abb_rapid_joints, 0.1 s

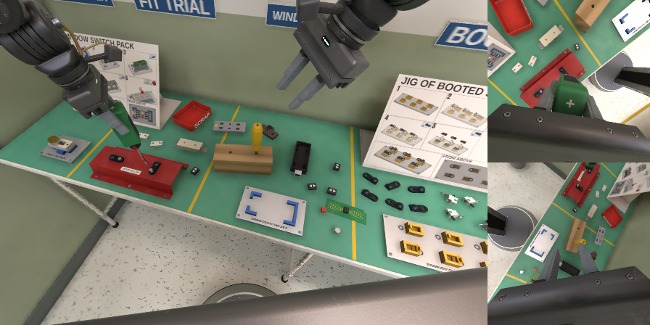R joints 132 40 -102 124 -55 25 -107, 453 -132 368, 17 44 -88, 88 33 33, 35. L joints 119 38 -112 103 -68 24 83, 540 241 255, 6 -22 -97, -96 -27 0, 42. Torso joints 719. Base. Head -6 53. Camera 124 -8 606, 60 -7 -80, -11 -99 0
T_ROB_R: MoveAbsJ [131.7,39.9,-102.0,123.8,-55.4,24.7,-106.9], vmax, fine, tool0;
T_ROB_R: g_MoveTo 35.2;
T_ROB_L: MoveAbsJ [119.2,38.4,-112.0,102.9,-68.0,23.8,82.5], vmax, fine, tool0;
T_ROB_L: g_MoveTo 41.8;
Set_torso [718.7];
Set_base [0.0,0.0,0.0];
Set_head [-6.4,53.0];

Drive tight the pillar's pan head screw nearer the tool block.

T_ROB_R: MoveAbsJ [131.7,40.0,-102.0,123.9,-55.4,24.6,-106.9], vmax, fine, tool0;
T_ROB_L: MoveAbsJ [117.9,38.5,-112.0,103.3,-67.3,22.5,82.7], vmax, fine, tool0;
T_ROB_L: g_MoveTo 30.0;
